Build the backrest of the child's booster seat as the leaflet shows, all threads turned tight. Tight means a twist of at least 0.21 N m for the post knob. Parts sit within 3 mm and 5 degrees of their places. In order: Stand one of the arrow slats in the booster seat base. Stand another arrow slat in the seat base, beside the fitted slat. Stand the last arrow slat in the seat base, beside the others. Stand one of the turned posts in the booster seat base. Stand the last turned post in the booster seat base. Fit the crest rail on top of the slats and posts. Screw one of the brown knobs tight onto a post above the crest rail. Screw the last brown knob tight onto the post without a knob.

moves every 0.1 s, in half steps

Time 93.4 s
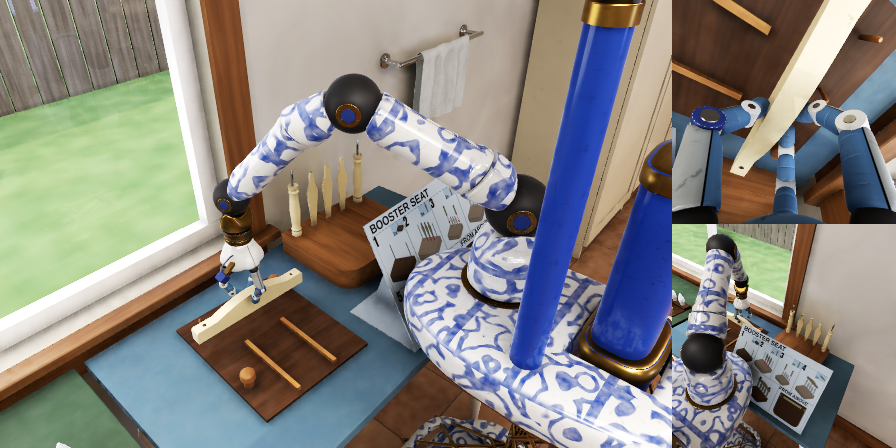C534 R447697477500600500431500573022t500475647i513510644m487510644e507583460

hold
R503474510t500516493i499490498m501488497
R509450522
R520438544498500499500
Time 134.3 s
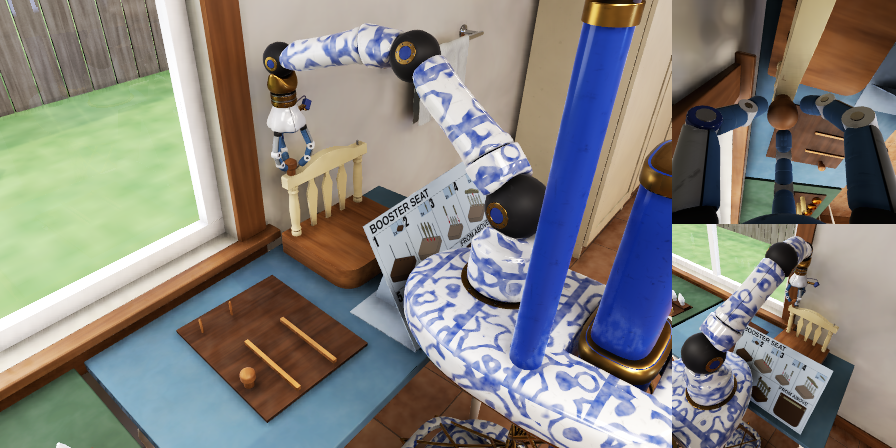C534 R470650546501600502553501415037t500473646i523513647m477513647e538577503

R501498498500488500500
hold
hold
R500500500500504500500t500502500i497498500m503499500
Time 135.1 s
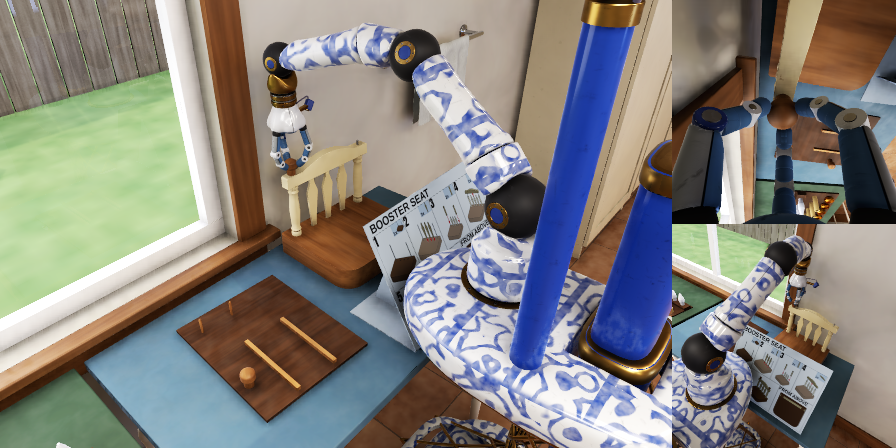C534 R470650546501600502537502407027t500477647i518510647m482511647e538577503

R500500500501572503500t500504498i494497497m506497497
R500500500501590503500t500509496i488494494m511493494
R500498500502602501500t500513494i484492491m515490492
R500498500502608501500i485493492
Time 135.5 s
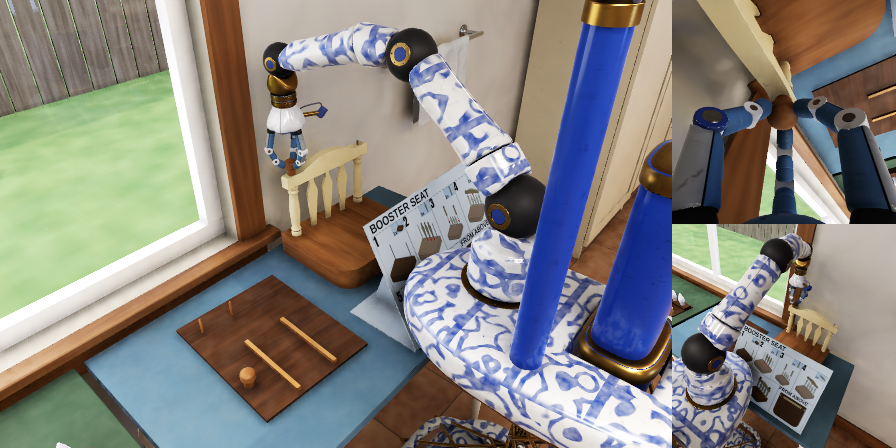C534 R470650546501600502467502406024t500478646i517509646m483511646e536576500

R502498501502608501500t500511495
R502498501502608501500
R502496501501610503500
R502496501501608503500
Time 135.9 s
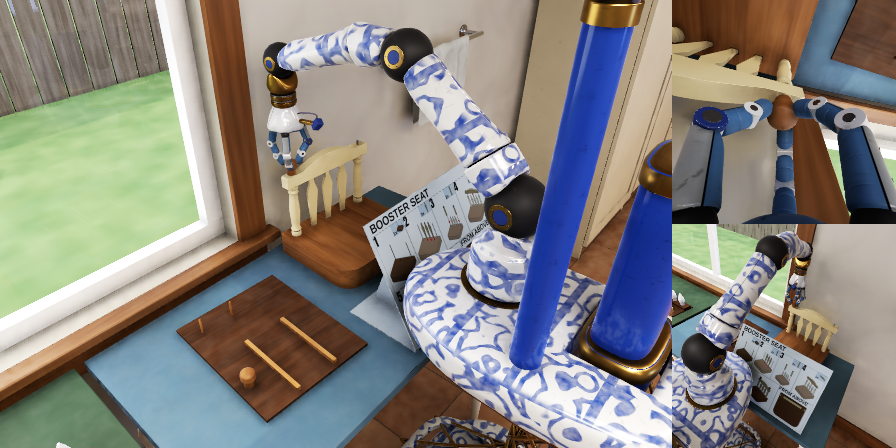C534 R470650546500600502408501460024t500479646i517509646m483511646e533575497

R502496501502608501500
R504496501502608501500
R504496499502608501500i485494493m514489492
R504496499502610501500
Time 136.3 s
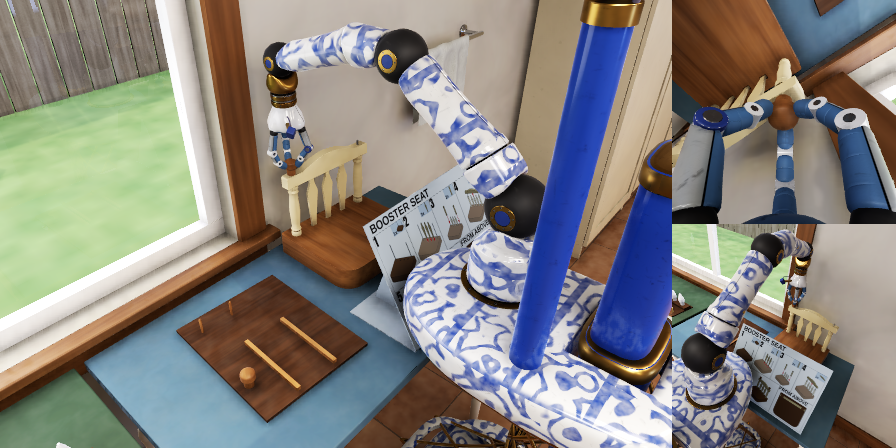C534 R470650546501600502409500541024t500479646i517510646m483511646e530574493

R504496499502610501500
R504496499502608501500
R503496499502608501500
R503496499502608501500m513487491
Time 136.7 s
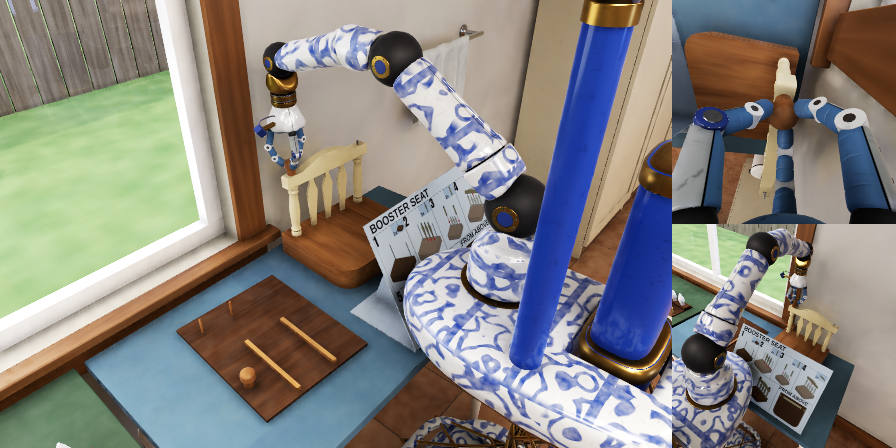C534 R470650546501600502469499595024t500479646i517510646m483511646e528574490

R504496499502608501500
R504496499504608501500
R503496497504608501500
R503494497501610503500
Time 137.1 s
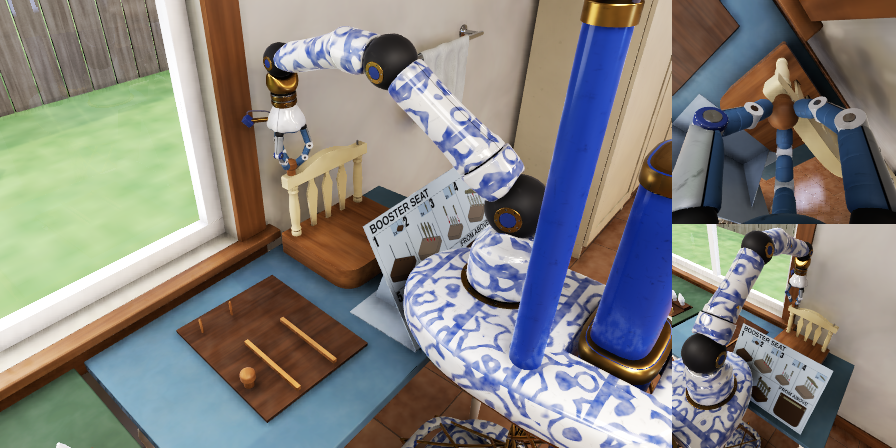C534 R470650547501600502549498587024t500479646i517510646m483510646e525575487

R503494499501608503500
R503496499502608501500
R501496498502608501500
R501494498502608501500
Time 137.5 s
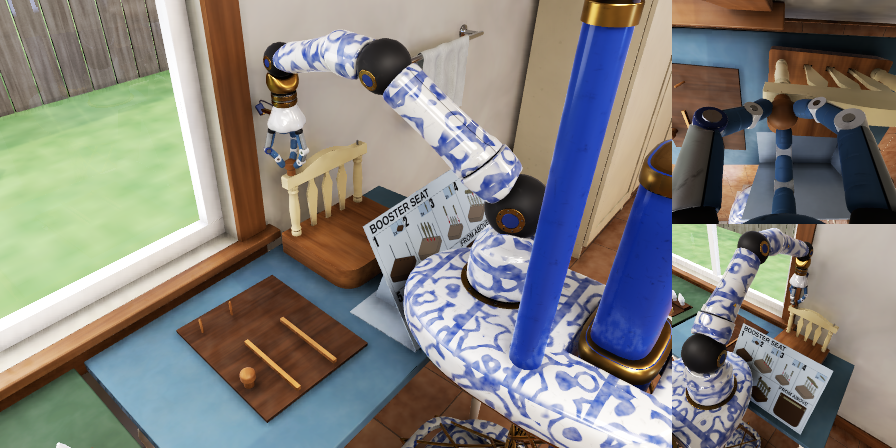C534 R470650547501600502597499523024t500479646i516509646m483510646e522576484

R501494498504608501500
R501494498503610503500
R501494498501606503500
R500494500502590501500
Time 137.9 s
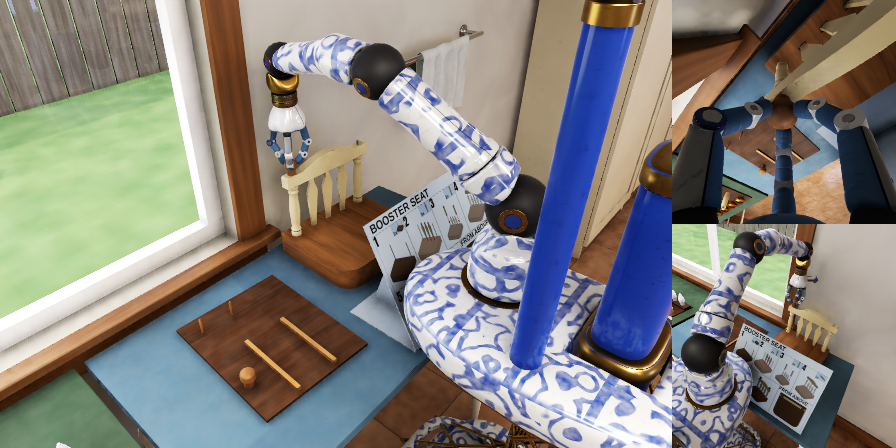C534 R470650546501600502584500446024t500479646i516510646m483510646e519577481

R498494499502568501500m514490492
R500494500502538501500
hold
R500494500500502500500
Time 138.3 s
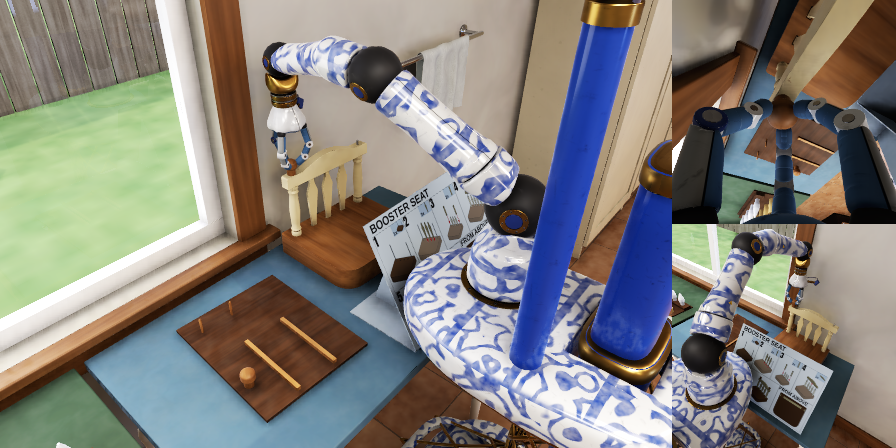C534 R470650546501600502569500427024t500479646i516510646m483510646e518578480

hold
hold
R500496500500498500500t500508497i489495495m511492495
R500496500500494500500t500503499i496498498m504497498
R500496500500482500500t500499500i501500500m499500500
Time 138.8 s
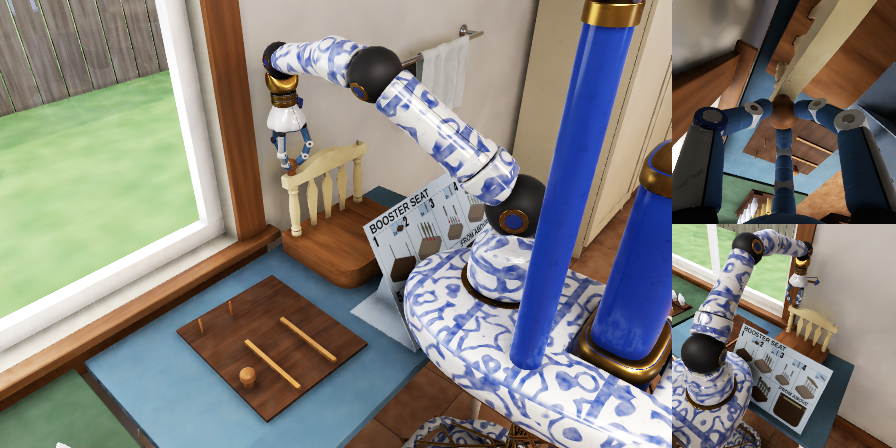C534 R470650546501600502571500430025t500479646i516511646m482510646e518578480

R500498500500466500500t500499500i501500500m499501500
R500498500500446500500t500498500i502500500m499501500
R500500500498428499500t500497500i502501500m499501500
R502500501499410497500i502501500
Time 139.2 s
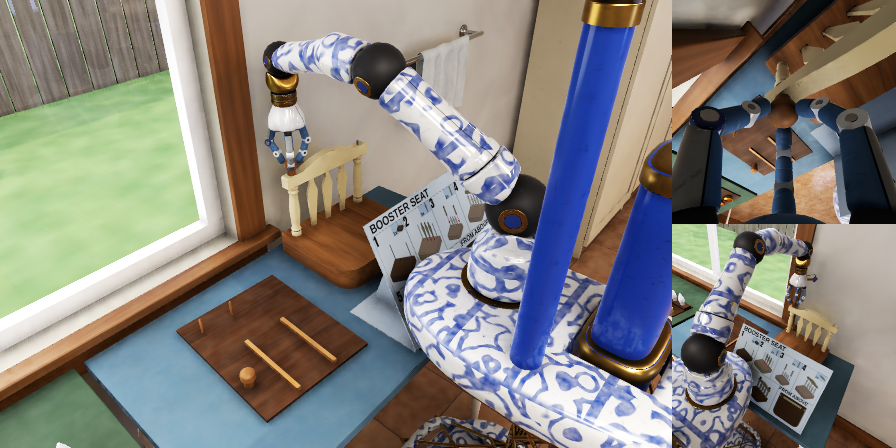C534 R470650546501600502595500469030t500476646i518512646m480511647e519577482

R500502500499398497500t500499500
R501500498497394497500i503501500m498501500
R500500500496394499500t500499500i503501500m498502500
R500500500498394499500i503501500
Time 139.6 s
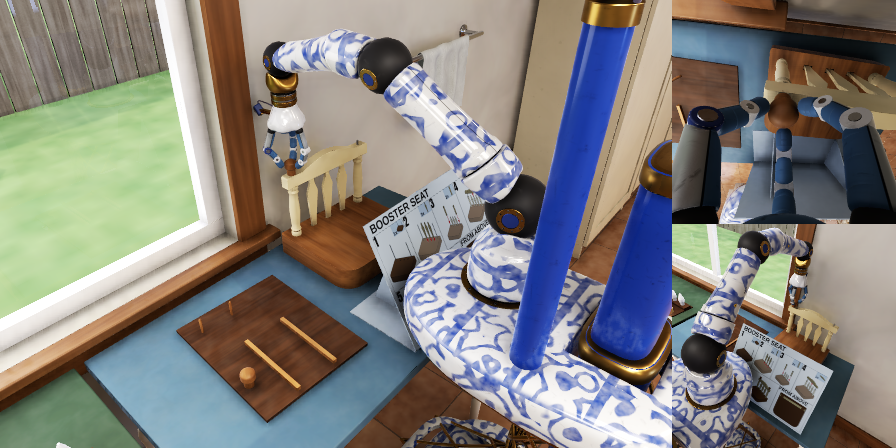C534 R470650546501600502588498548034t500475646i521513647m479512647e522576485

R500500500498392499500m498501500
R501500498499392497500
R502500501499394497500i501500500
R500498500496394499500
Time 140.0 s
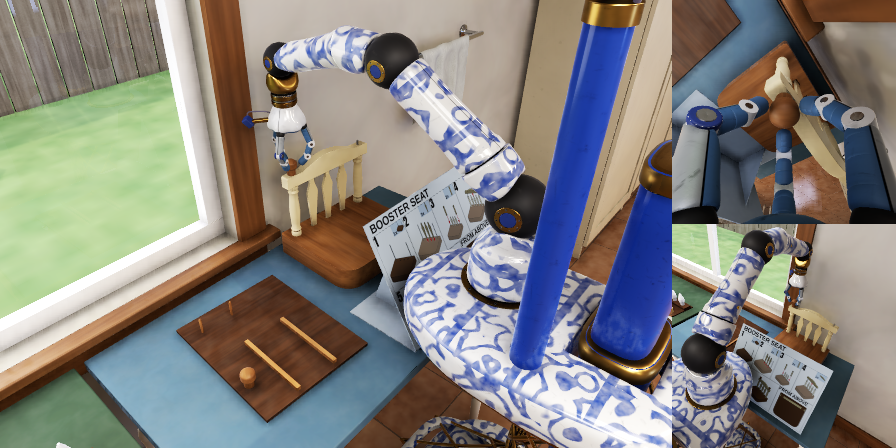C534 R470650546501600502525497597036t500474646i523513647m477513647e525574487

R500498500496392499500
R500500500498392499500
R501500498498394499500
R500500500499394497500
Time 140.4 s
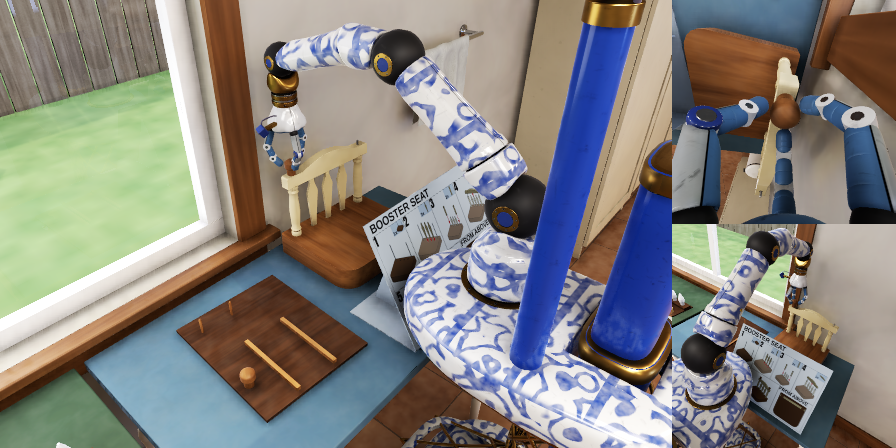C534 R470650546500600502446499584036t500474646i523513647m477513647e528574490

R500500500499394497500
R500500500497392497500
R500500500496392499500
R500500500498392499500
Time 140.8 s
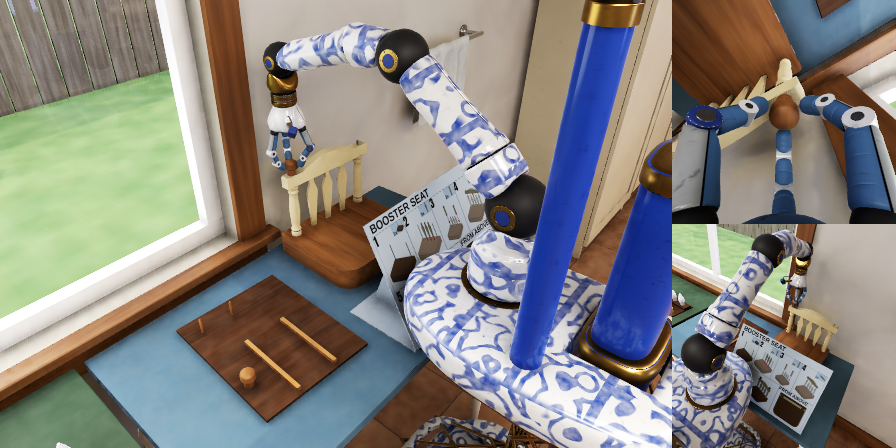C534 R470650546501600502402500518036t500474646i523513647m477513647e531574494

R503500499498392499500
R501500498499394497500
R500500500499394497500
R500500500498392499500
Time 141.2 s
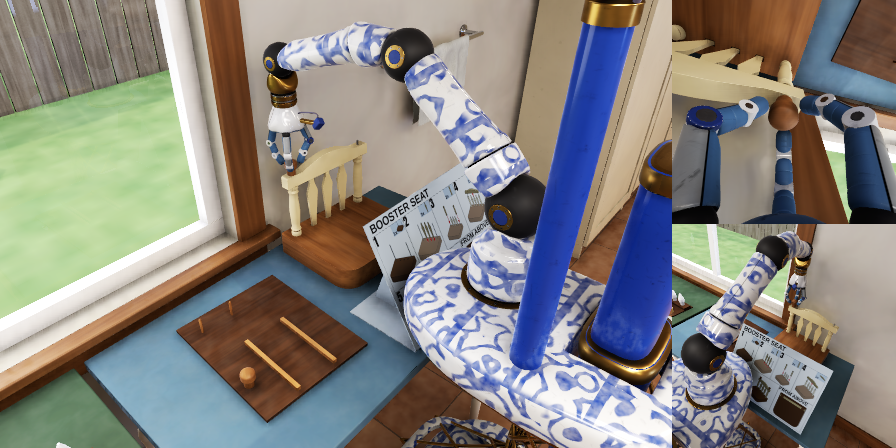C534 R470650546501600502420502440036t500474646i523513647m477513647e533575497

R500500500498392499500
R500500500499394497500
R500500500499396497500
R500500500498410499500
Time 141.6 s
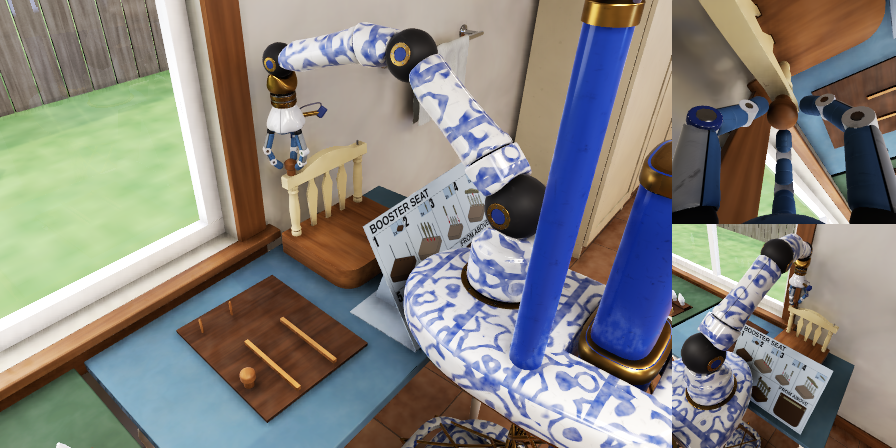C534 R470650546501600502487502401036t500474646i523513647m477513647e536576500

R502498501498432499500
R500498500500462500500
R500500500500488500500
hold
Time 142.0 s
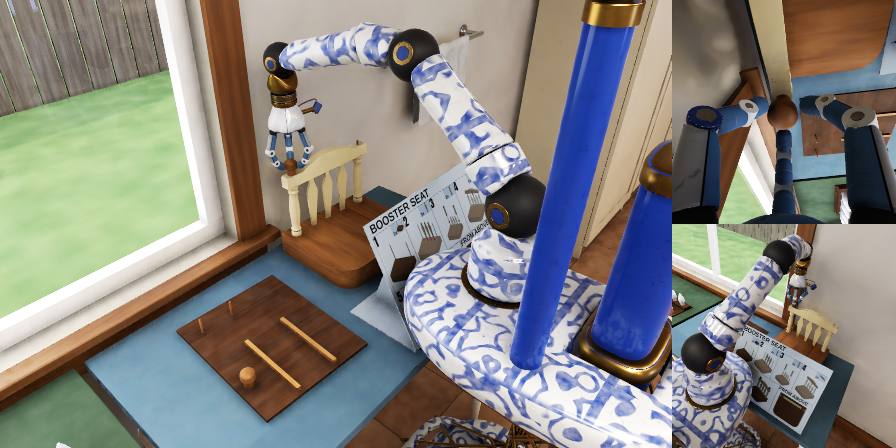C534 R470650546501600502511502401036t500474646i523513647m477513647e537576502

hold
R500500500500502500500t500502501i498499500m503499500
R500500500500506500500t500507501i493496500m507496500
R500500500500520500500t500502500i497498499m503498499
R500500500500534500500t500510496i486492494m514492494
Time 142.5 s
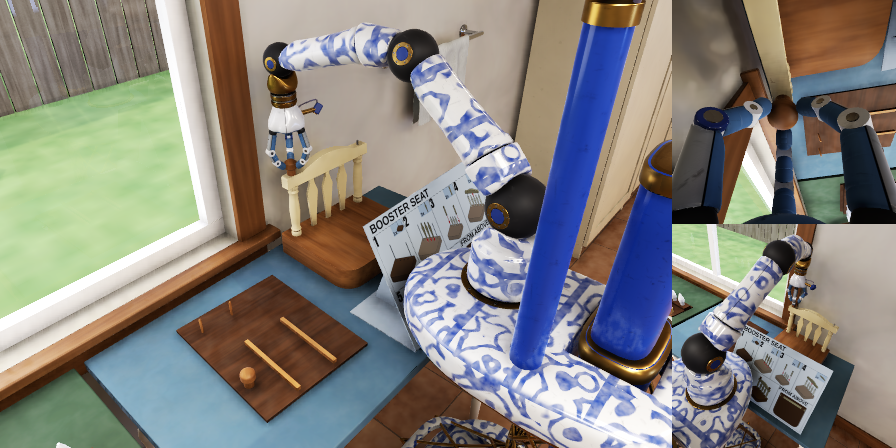C534 R470650546501600502504502400028t500478647i519511647m481511647e536576501

R501498498502554501500t500518491i478487487m522487487
R500498500502572501500
R502498501501586503500i481489489m519488489
R502498501501596503500t500519490i478488486m522487486
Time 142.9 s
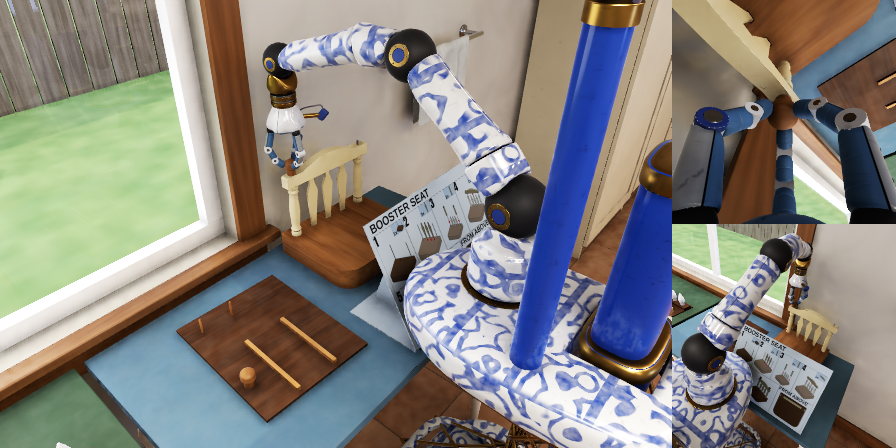C534 R470650546501600502454502411023t500479646i516509645m483510645e535575499

R502498501502600501500t500521489i476486484m524484484
R502498501502602501500t500523487i473485481m527483480
R503496499502602501500
R503496499502602501500
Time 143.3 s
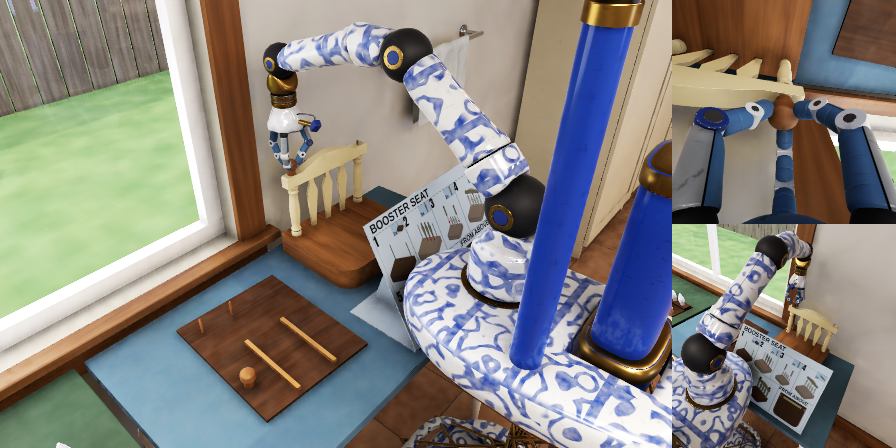C534 R470650546501600502405501469022t500480645i515510645m483510645e533575496

R502496501502602501500t500522488i474484482
R503496499502602501500
R503496499502602501500
R504496499502600501500
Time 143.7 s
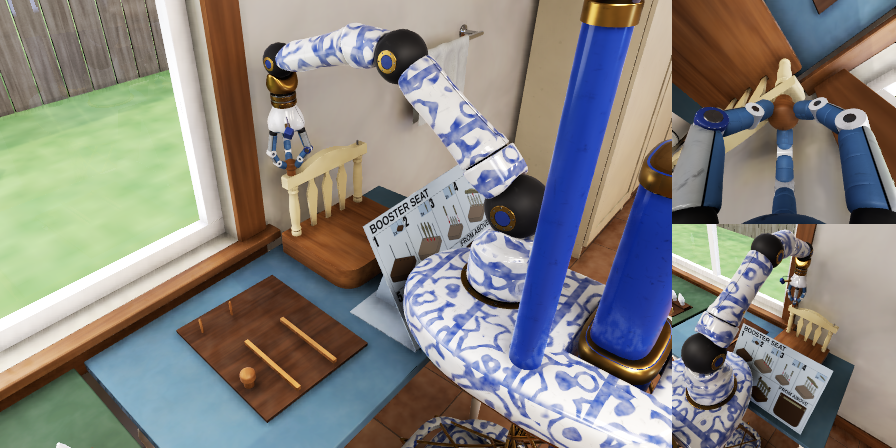C534 R470650546501600501410500544022t500480645i516510645m484511645e530574493

R504496499502600501500
R503496499502600501500
R503496499504592501500i473483481m526481480
R503496499504582501500
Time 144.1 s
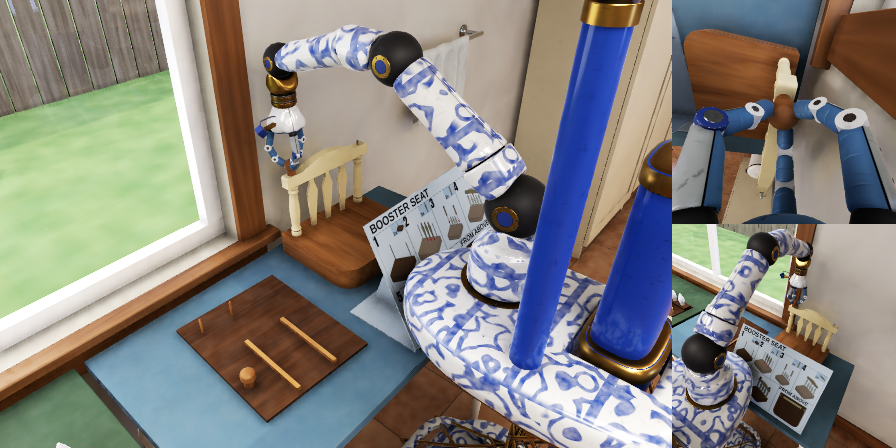C534 R470650546501600502464499593022t500480645i516509645m484511645e528574490

R503496499502568501500
R503494499500558500500
R503494499502554501500
R503496499502550501500
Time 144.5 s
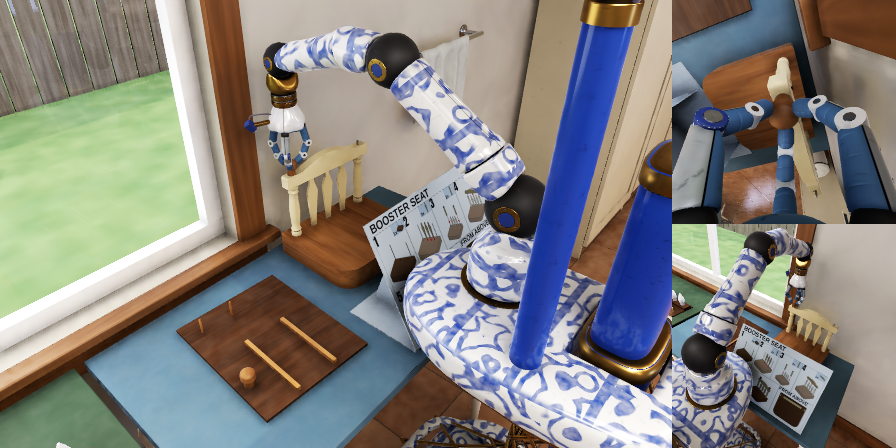C534 R470650547501600502510498599022t500480645i518507645m485512645e526574488

R501496498502536501500i471487481m524479481
R501496498500524500500
R500500500500498500500i469488480m522478481
R500500500500488500500
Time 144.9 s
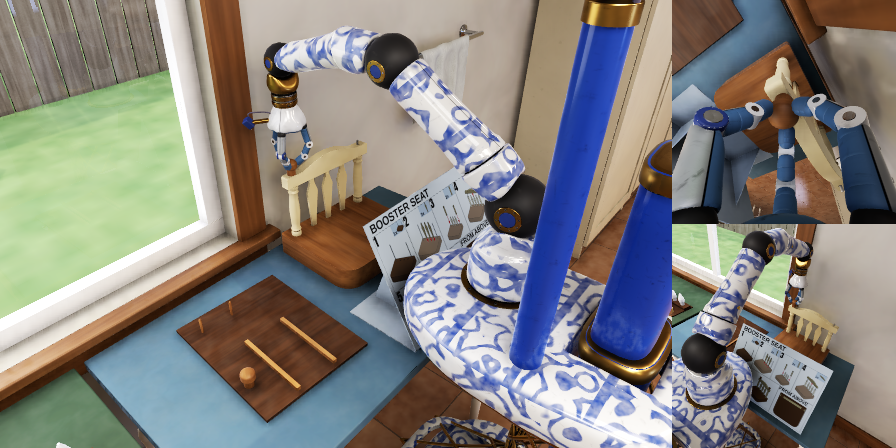C534 R470651547500600502526498597022t500480645i518507645m485511645e526574488

hold
hold
hold
R501500498500502500500i470489480m522478481
R501502498500512500500
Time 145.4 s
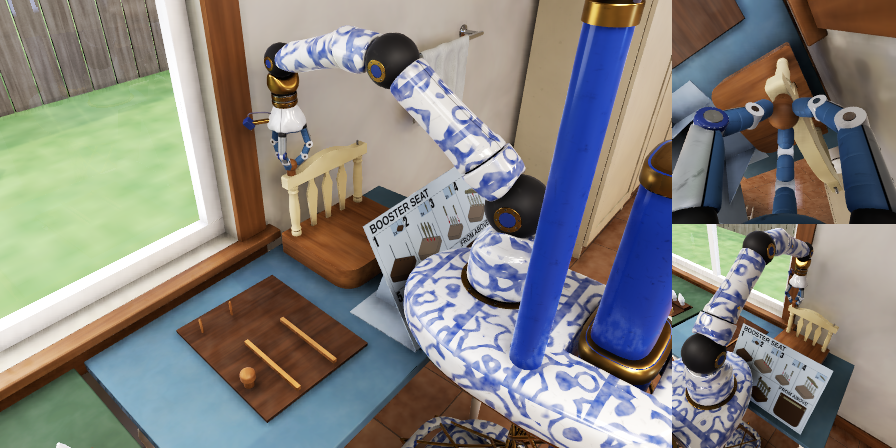C534 R470651547500600502525498597022t500480645i518507645m485511645e526574488

R501504498500522500500
R500506500500528500500
R500508500500530500500i469489480m522476481
R501506498501528498500
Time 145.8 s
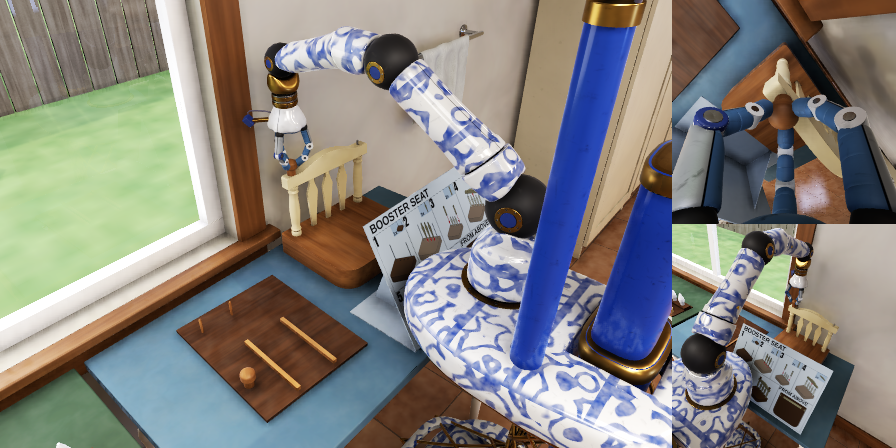C534 R470651547500600502544498590022t500480645i518507645m485511645e525575487

R501506498501528498500
R500508500500522500500
R500508500500516500500i468490480m521476481
R500508500500512500500
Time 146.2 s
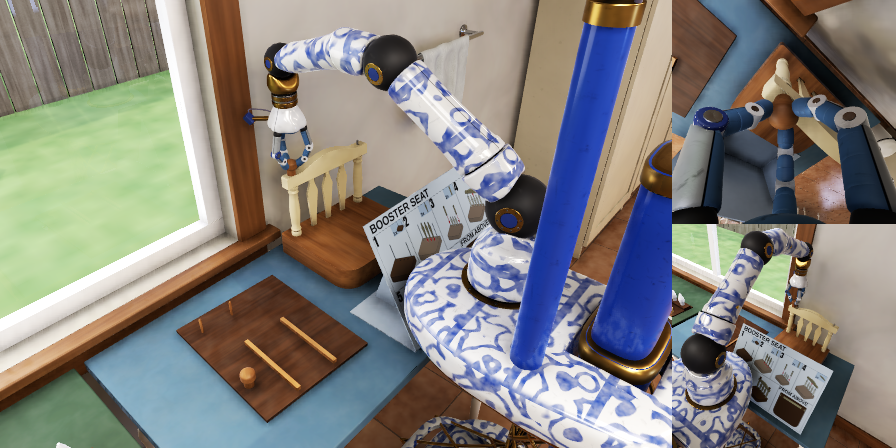C534 R470651546500600502556498583022t500480645i518507645m485511645e524575487

R500508500500510500500
R500506500500510500500i468491480m521475481
R500500500500500500500
hold
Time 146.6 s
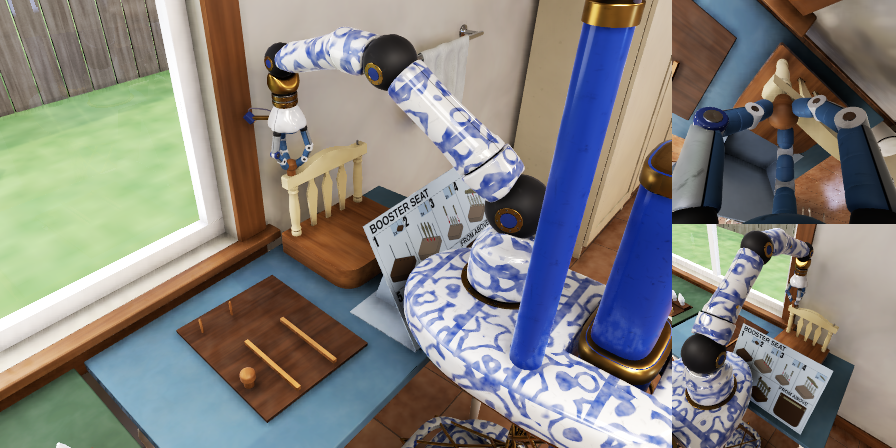C534 R470651547500600502557499582022t500480645i517507645m485511645e524575487

Rt501522489i468492480m520474481
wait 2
Rt501521489i469490480m521476481
Rt500510496i485495493m512490493
Rt500500499i499500500m500500501
Rt500499500i501501500m499500500
Rt500499500i501501500m498500500
Rt500498500m498500499
Rt500497500i502502500m497501500
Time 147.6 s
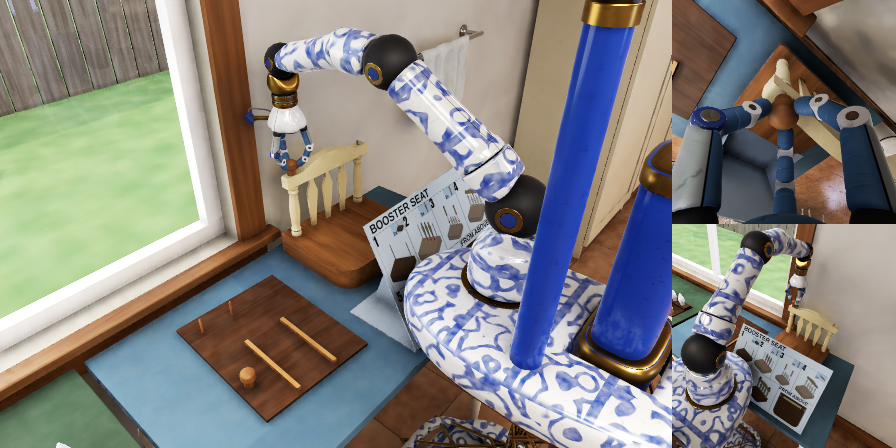C534 R470651546500600502557499582028t500477646i520508646m482512646e524575487

Rt500489500i508507500m490505500
Rt500491501i510509501m490504501
Ri507506501
hold
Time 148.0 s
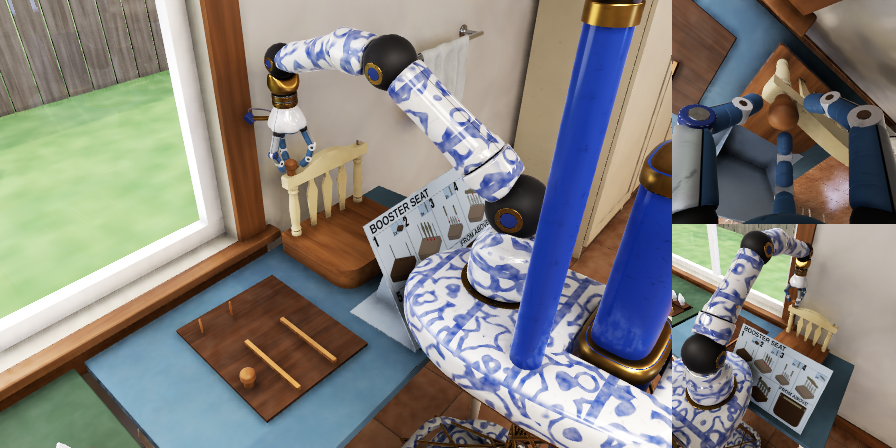C534 R470651546500600502557499582047t500468647i528516646m473516646e524575487

hold
R500498500
R500480500
R500454500
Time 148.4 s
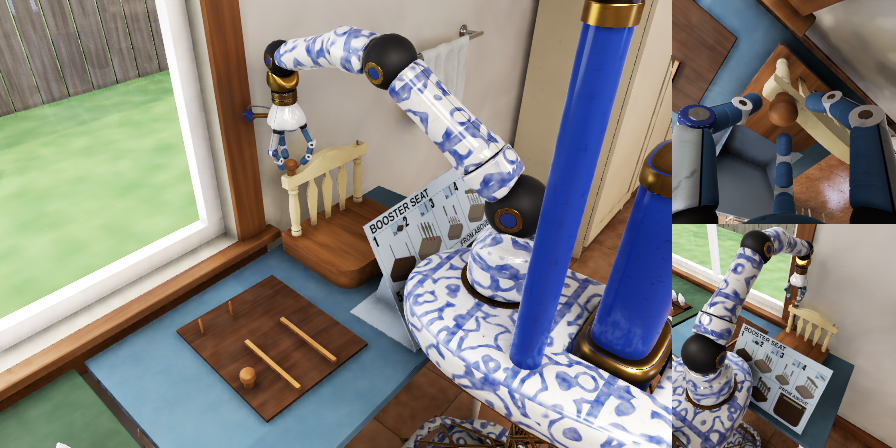C534 R470648546500600502557499582049t500467647i529516647m472516646e525574486

R498442493500484500500
R497446484500462500500
R495470466498444499500
R492496446498432499500
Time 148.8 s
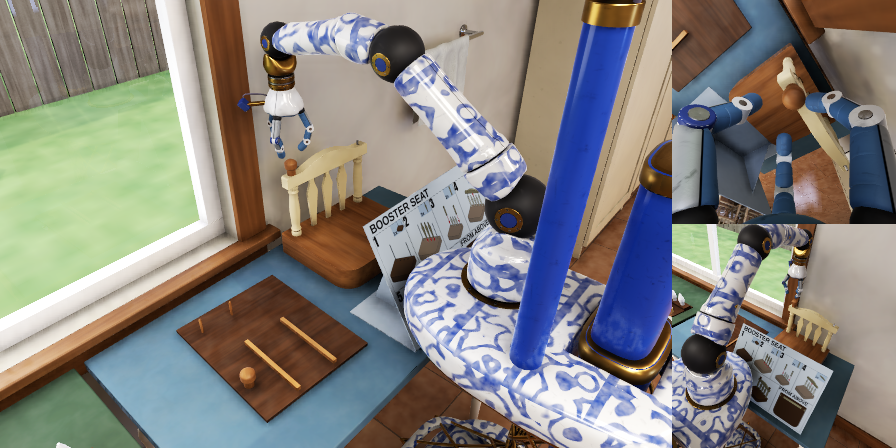C534 R469639541499600502528499596049t500467647i529516647m472516646e527571484

R490522428498426499500
R488538415498426499500
R488546411500428500500
R486552408500428500500
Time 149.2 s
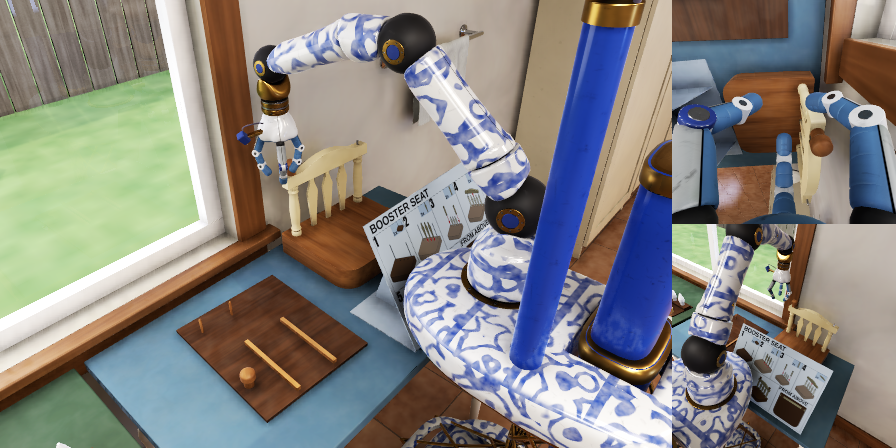C534 R466648522499600502472498596049t500467647i529516647m472516646e530564477

R486554408498430499500
R486554408498432499500
R486552408498430499500
R486552408498428499500
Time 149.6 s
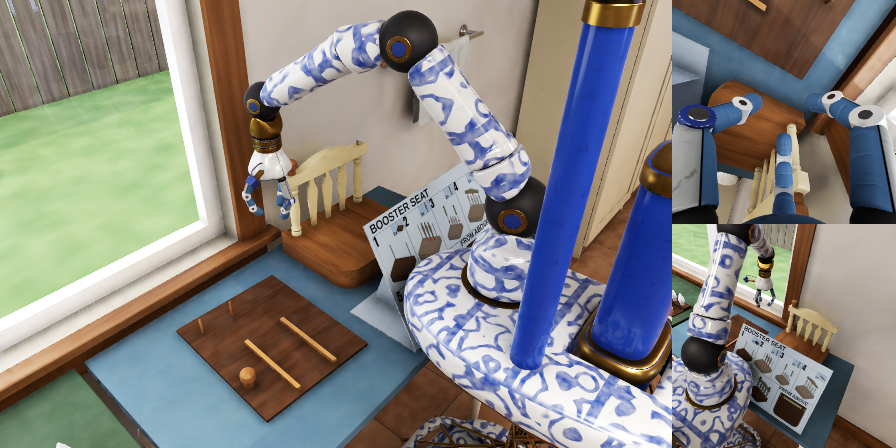C534 R463660502499600501426499568049t500467647i529516647m472516646e530562472

R486552408498428499500
R486552408498428499500
R486550408498426499500
R486548410499426502500
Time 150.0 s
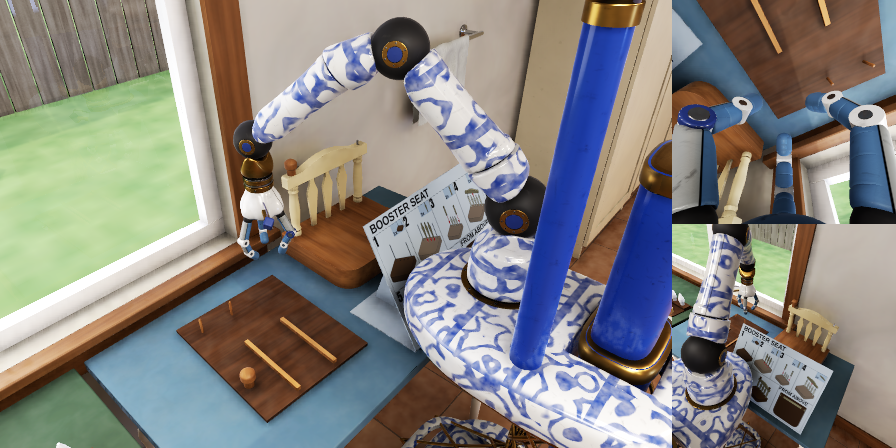C534 R459671481500600500401500517049t500467647i529516647m472516646e526564469

R486548410499428502500
R486550408498428499500
R486552408498426499500
R486552408500426500500
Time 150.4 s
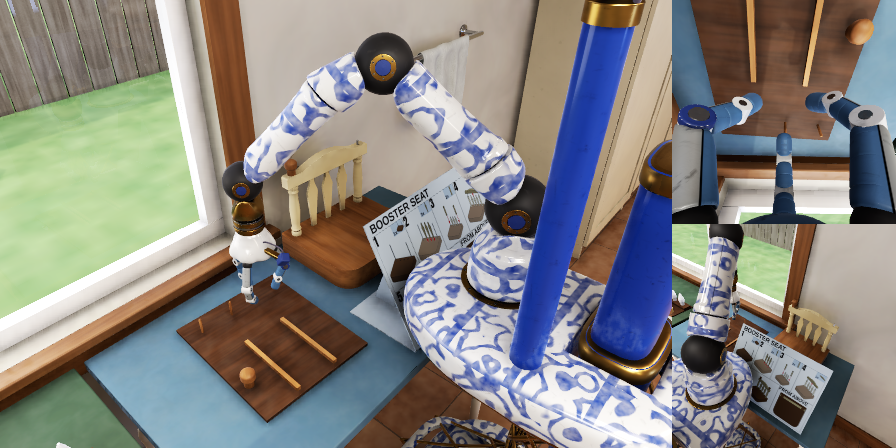C534 R456683461500600500408500461049t500467647i529516647m472516646e520569465

R486552408499428502500
R487552406498430499500
R488552411498432499500
R488552415499434502500
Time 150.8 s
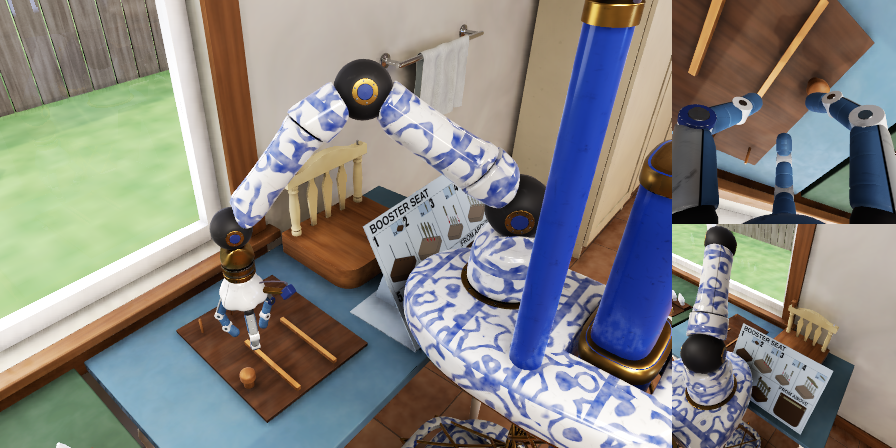C534 R453695441501600500441500420049t500467647i529516647m472516646e511577460

R490542428499446502500
R493528449500460500500
R496514471499476502500
hold
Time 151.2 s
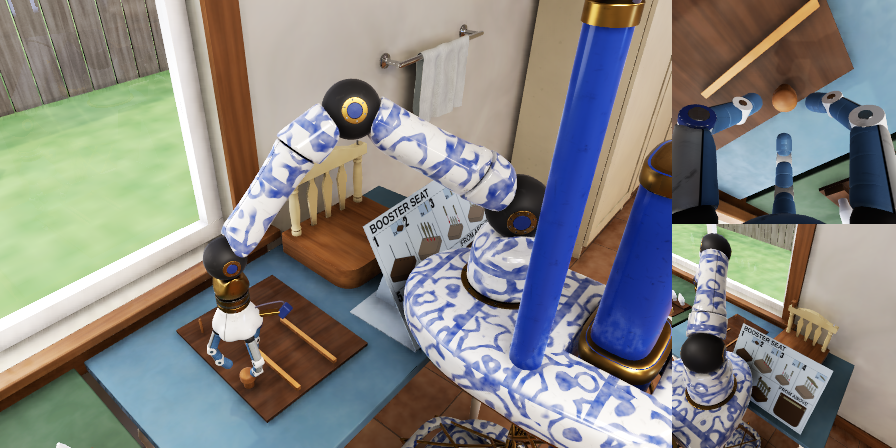C534 R451700431500600500464500407049t500467647i529516647m472516646e507584456

R501500498
hold
hold
R499512502
R499532504
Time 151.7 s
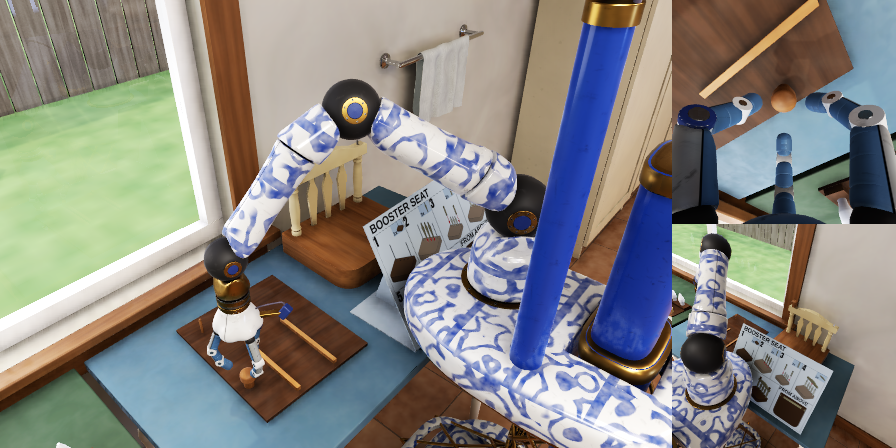C534 R451701431500600500464500407049t500467647i529516647m472516646e506584456

R497542503
R499538504
R501524503
R502510501
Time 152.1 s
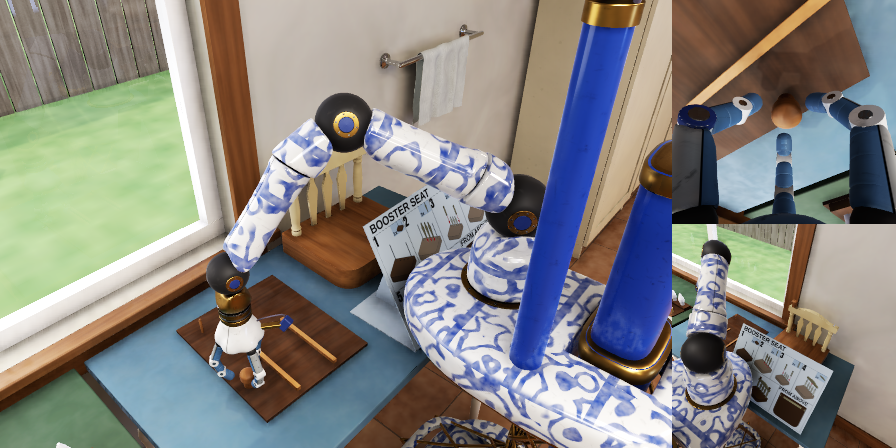C534 R451709431500600500463500407049t500467647i529516647m472516646e503589455

hold
hold
R500496500t500504500i497499500m503498500
Rt500509500i492496500m507496500
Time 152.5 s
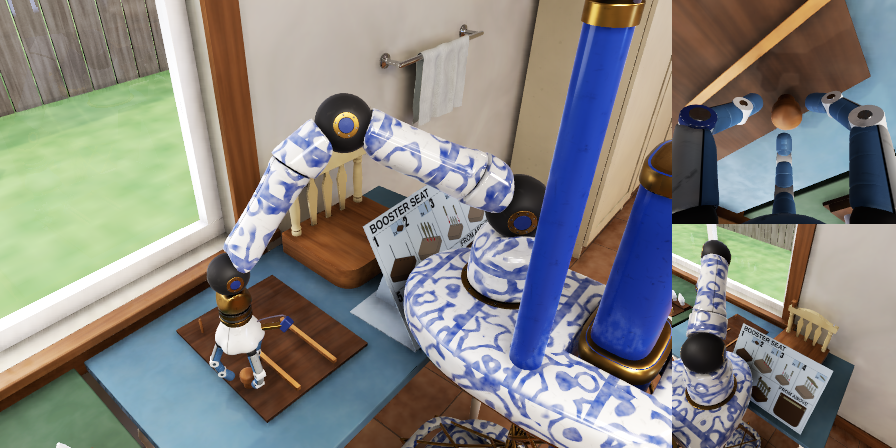C534 R451709431499600500463500407046t500469647i527516647m473516647e503589455

Rt500512500i490494500m510494500
R500498500t500508500i493496500m507496500
Rt500504498i495497498m505497498
Rt500502500i498499500m501499500
